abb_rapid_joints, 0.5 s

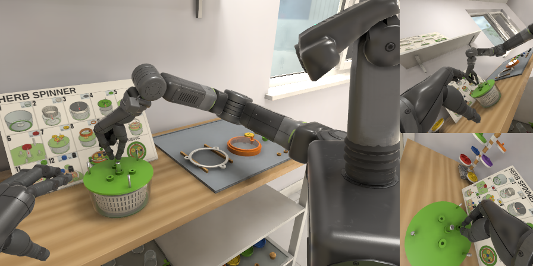R joints 105 35 -71 91 73 -81 35, 601 -115 129, 0 0 -100, 94 34 0, 0, tips 15 34 124, 17 51 125, 6 43 68, -10 41 61, -21 40 55. L joints 122 65 -111 98 7 48 90, 503 158 181, 15 -75 -64, -12 63 -77, 96, tips 15 12 123, 21 -106 124, 4 -106 125, -13 -107 122, -28 -104 102. Torso joints 175. Base. Camera 182 385 467, 30 -86 -40, -94 -34 2
T_ROB_R: MoveAbsJ [104.8,34.6,-71.4,90.9,72.6,-81.0,35.3], vmax, fine, tool0;
T_ROB_R: g_MoveTo 0.0;
T_ROB_R: Set_thumb [15.0,34.0,124.4];
T_ROB_R: Set_index [16.7,50.9,125.4];
T_ROB_R: Set_middle [6.0,43.3,67.9];
T_ROB_R: Set_ring [-9.6,41.1,61.2];
T_ROB_R: Set_little [-21.5,39.8,55.3];
T_ROB_L: MoveAbsJ [122.1,65.1,-111.0,98.3,6.7,47.8,89.6], vmax, fine, tool0;
T_ROB_L: g_MoveTo 96.0;
T_ROB_L: Set_thumb [15.1,12.0,123.1];
T_ROB_L: Set_index [21.1,-105.7,124.2];
T_ROB_L: Set_middle [4.0,-106.2,125.3];
T_ROB_L: Set_ring [-12.5,-106.9,121.5];
T_ROB_L: Set_little [-28.1,-104.4,102.2];
Set_torso [174.8];
Set_base [0.0,0.0,0.0];

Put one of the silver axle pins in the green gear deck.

T_ROB_R: MoveAbsJ [103.5,35.7,-71.4,92.8,70.6,-78.6,36.0], vmax, fine, tool0;
T_ROB_R: Set_thumb [15.2,39.9,123.6];
T_ROB_R: Set_index [16.8,49.6,124.5];
T_ROB_R: Set_middle [6.0,43.3,68.6];
T_ROB_R: Set_ring [-9.7,41.3,61.1];
T_ROB_R: Set_little [-21.0,40.0,56.0];
Set_base [0.1,0.0,0.0];
